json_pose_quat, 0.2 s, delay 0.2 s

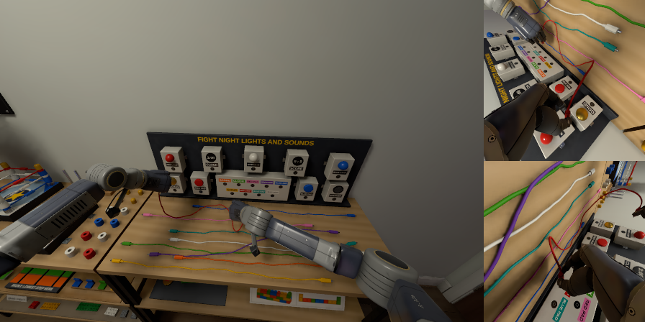R 623 35 56, 78 -28 -56, 17 96 -23, 1, tips 13 35 124, 16 58 125, 6 45 64, -10 42 57, -21 41 51. L 623 369 185, 77 37 -52, -19 91 38, 2, tips 13 -35 124, 16 -58 126, 7 -45 65, -10 -42 58, -21 -41 53. Base. Camera 122 10 627, 84 7 -54, 8 -100 0
{"right": {"position": [0.623, 0.035, 0.056], "rotation": [0.447, 0.023, 0.883, -0.145], "gripper": 0.001, "thumb": [0.013, 0.035, 0.124], "index": [0.016, 0.058, 0.125], "middle": [0.006, 0.045, 0.064], "ring": [-0.010, 0.042, 0.057], "little": [-0.021, 0.041, 0.051]}, "left": {"position": [0.623, 0.369, 0.185], "rotation": [0.440, 0.000, 0.872, 0.215], "gripper": 0.002, "thumb": [0.013, -0.035, 0.124], "index": [0.016, -0.058, 0.126], "middle": [0.007, -0.045, 0.065], "ring": [-0.010, -0.042, 0.058], "little": [-0.021, -0.041, 0.053]}, "base": [0.000, 0.000, 0.000]}

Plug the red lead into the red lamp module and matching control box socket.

{"right": {"position": [0.677, 0.043, 0.055], "rotation": [0.445, -0.056, 0.886, -0.120], "gripper": 0.000, "thumb": [0.015, 0.050, 0.120], "index": [0.018, 0.044, 0.120], "middle": [0.006, 0.045, 0.063], "ring": [-0.010, 0.043, 0.057], "little": [-0.021, 0.041, 0.052]}, "left": {"position": [0.679, 0.369, 0.184], "rotation": [0.437, 0.092, 0.873, 0.195], "gripper": 0.000, "thumb": [0.015, -0.042, 0.122], "index": [0.017, -0.051, 0.123], "middle": [0.007, -0.045, 0.064], "ring": [-0.010, -0.043, 0.058]}}
